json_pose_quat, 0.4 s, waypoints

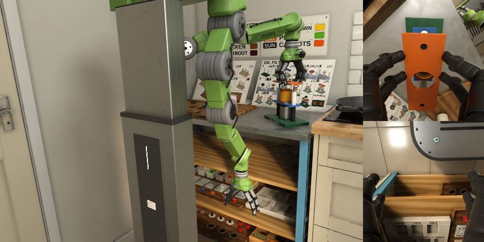R 211 -181 514, 0 0 -100, 0 100 0, 126, tips 18 -74 147, 18 74 147, -18 74 147, -18 -74 147. L 470 -293 1058, 0 0 -100, -79 62 0, 52, tips 19 33 146, 18 -34 146, -18 -34 146, -18 33 146. Base. Camera -861 -775 1247, 73 63 -25, 64 -76 -6
{"right": {"position": [0.211, -0.181, 0.514], "rotation": [0.001, 0.000, -1.000, 0.000], "gripper": 0.126, "thumb": [0.018, -0.074, 0.147], "index": [0.018, 0.074, 0.147], "middle": [-0.018, 0.074, 0.147], "ring": [-0.018, -0.074, 0.147]}, "left": {"position": [0.470, -0.293, 1.058], "rotation": [0.002, -0.437, 0.899, -0.001], "gripper": 0.052, "thumb": [0.019, 0.033, 0.146], "index": [0.018, -0.034, 0.146], "middle": [-0.018, -0.034, 0.146], "ring": [-0.018, 0.033, 0.146]}, "base": [0.000, 0.000, 0.000]}

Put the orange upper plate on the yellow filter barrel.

{"right": {"rotation": [0.000, 0.000, -1.000, 0.000]}, "left": {"position": [0.469, -0.293, 1.055], "rotation": [0.005, -0.437, 0.899, -0.002], "gripper": 0.037, "thumb": [0.019, 0.011, 0.140], "index": [0.018, -0.001, 0.136], "middle": [-0.018, -0.002, 0.136], "ring": [-0.018, 0.002, 0.136]}}
